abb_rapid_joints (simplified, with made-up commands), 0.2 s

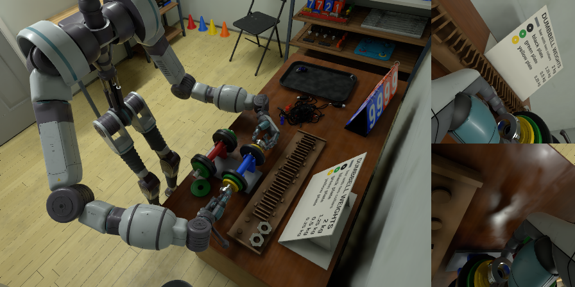R joints 45 37 -48 76 110 -84 124, 615 -96 88, -1 100 -1, -56 -2 -83, 29, tips 24 25 153, 24 92 155, 9 56 79. L joints 12 14 12 86 91 -67 21, 612 224 86, 1 -100 -1, -94 -1 34, 31, tips 29 -22 154, 27 -89 156, 9 -56 79. Torso joints 551. Base. Camera 990 -549 1090, -42 50 -75, 82 56 -9
T_ROB_R: MoveAbsJ [45.3,37.3,-48.1,76.2,109.8,-83.7,123.8], v10, fine, tool0;
T_ROB_R: g_MoveTo 29.0;
T_ROB_R: Set_thumb [24.1,24.7,153.3];
T_ROB_R: Set_index [24.3,92.5,155.1];
T_ROB_R: Set_middle [8.7,55.6,78.6];
T_ROB_L: MoveAbsJ [12.2,14.4,12.0,85.7,90.6,-67.3,21.0], v10, fine, tool0;
T_ROB_L: g_MoveTo 30.6;
T_ROB_L: Set_thumb [28.9,-21.6,153.6];
T_ROB_L: Set_index [26.6,-89.0,155.6];
T_ROB_L: Set_middle [9.0,-56.1,78.5];
Set_torso [551.0];
Set_base [0.0,0.0,0.0];

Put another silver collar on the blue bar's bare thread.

T_ROB_R: MoveAbsJ [39.9,41.2,-45.5,85.7,102.2,-69.2,110.4], v200, fine, tool0;
T_ROB_R: g_MoveTo 30.5;
T_ROB_R: Set_thumb [24.1,22.6,153.3];
T_ROB_R: Set_index [24.3,94.5,155.1];
T_ROB_R: Set_middle [8.7,55.6,78.5];
T_ROB_L: MoveAbsJ [12.1,15.7,10.8,87.1,88.5,-67.4,27.9], v30, fine, tool0;
T_ROB_L: g_MoveTo 33.0;
T_ROB_L: Set_thumb [28.9,-18.5,153.6];
T_ROB_L: Set_index [27.6,-91.0,155.6];
T_ROB_L: Set_middle [9.0,-55.7,78.9];
